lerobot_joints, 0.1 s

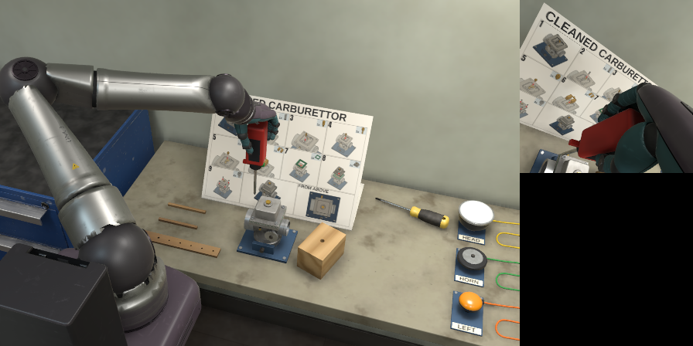R joints -52 64 -91 116 -78 -57 113, 546 -63 293, 5 -3 -100, 99 -16 6, 36, tips 6 21 123, 23 69 126, 5 74 126, -12 77 122, -28 68 109. Torso joints 808. Base. Camera -445 -399 1097, 72 23 -65, 30 -95 0
{"j1.pos": -52.0, "j2.pos": 63.6, "j3.pos": -90.6, "j4.pos": 115.5, "j5.pos": -77.8, "j6.pos": -57.1, "j7.pos": 113.3, "grip.pos": 37, "thumb_x.pos": 5.6, "thumb_y.pos": 20.8, "thumb_z.pos": 123.3, "index_x.pos": 22.5, "index_y.pos": 69.0, "index_z.pos": 125.5, "middle_x.pos": 4.8, "middle_y.pos": 73.6, "middle_z.pos": 126.1, "ring_x.pos": -12.3, "ring_y.pos": 77.1, "ring_z.pos": 122.0, "little_x.pos": -27.8, "little_y.pos": 67.9, "little_z.pos": 109.4, "t1.pos": 808.0, "forward.pos": 0.0, "left.pos": 0.0, "turn_left.pos": 0.0}

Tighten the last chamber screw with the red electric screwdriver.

{"j1.pos": -51.4, "j2.pos": 65.0, "j3.pos": -89.2, "j4.pos": 115.2, "j5.pos": -75.8, "j6.pos": -55.8, "j7.pos": 113.5, "grip.pos": 21, "thumb_x.pos": 9.2, "thumb_y.pos": 53.7, "thumb_z.pos": 112.4, "index_x.pos": 20.5, "index_y.pos": 50.5, "index_z.pos": 119.8, "middle_x.pos": 4.7, "middle_y.pos": 62.9, "middle_z.pos": 122.4, "ring_x.pos": -12.0, "ring_y.pos": 73.3, "ring_z.pos": 121.2, "little_x.pos": -27.6, "little_y.pos": 68.6, "little_z.pos": 109.4, "t1.pos": 807.8, "forward.pos": 0.0, "left.pos": 0.0, "turn_left.pos": 0.0}
